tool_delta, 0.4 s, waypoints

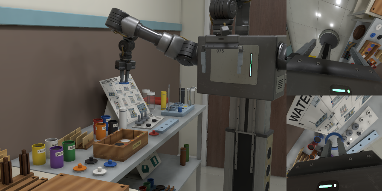R -112 263 2012, -9 99 13, 83 0 56, 20. L 272 120 1217, 0 100 0, -93 0 36, 110. Base. Camera 528, 0 17 99, 100 0 0

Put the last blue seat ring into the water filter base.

R499503501500500500503 L500500500 B500500500
